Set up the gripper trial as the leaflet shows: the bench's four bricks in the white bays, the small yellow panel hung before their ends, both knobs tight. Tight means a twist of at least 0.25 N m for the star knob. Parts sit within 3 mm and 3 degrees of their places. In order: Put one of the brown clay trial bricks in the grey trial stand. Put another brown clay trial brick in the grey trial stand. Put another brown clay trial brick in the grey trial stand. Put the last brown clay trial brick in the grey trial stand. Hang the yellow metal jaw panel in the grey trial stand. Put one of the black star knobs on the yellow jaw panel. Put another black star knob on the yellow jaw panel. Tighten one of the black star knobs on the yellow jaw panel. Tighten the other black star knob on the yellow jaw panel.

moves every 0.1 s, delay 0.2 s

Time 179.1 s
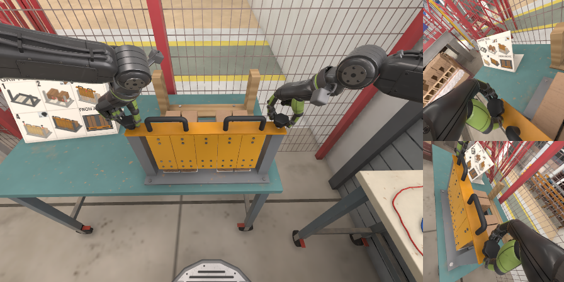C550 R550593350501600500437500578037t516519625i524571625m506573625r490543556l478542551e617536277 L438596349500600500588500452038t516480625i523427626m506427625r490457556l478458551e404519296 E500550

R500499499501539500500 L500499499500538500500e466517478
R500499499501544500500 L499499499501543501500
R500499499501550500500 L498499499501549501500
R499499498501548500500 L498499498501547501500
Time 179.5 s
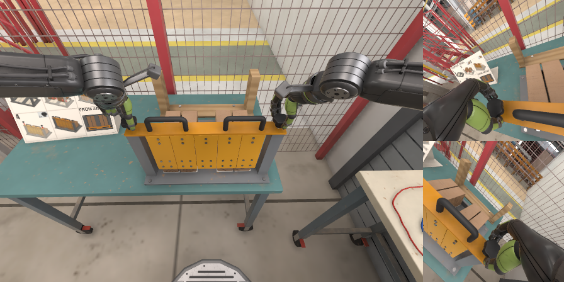C550 R550594350500600500490500599037t515519625i524571625m506573625r490543556l478542551e615535280 L439596349500600499548499412038t514481624i523428625m506427625r490457556l478458551e390524288 E500550

R499499498501544500500e468492528 L498499499501543500500
R500499498500540501500 L498499499500540500500
R500499498500538500500e469495522 L498499499500538500500e492506489
R499499497500537500500 L498499500500536500500
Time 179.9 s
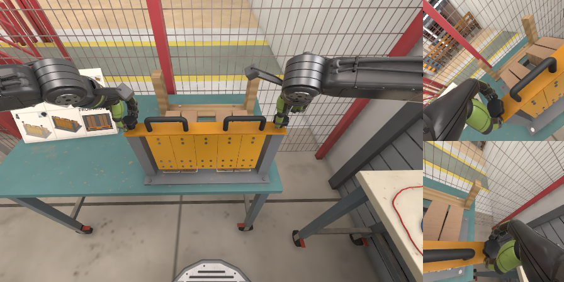C550 R550593350500600501556499583037t515520625i524571626m506574625r490543556l478542551e604532291 L439596348500600500481500402038t515481624i524428625m506427625r490457556l478458551e377531275 E500550

R499499497500536500500e471497518 L498499500501535500500e496517500
R499499497500536500500e469491515 L498498500501536500500e498526506
R499500497499537500500e467487512 L498499500500537500500e501527513
R499499497499533500500e470486509 L498498500500533499500e505523514
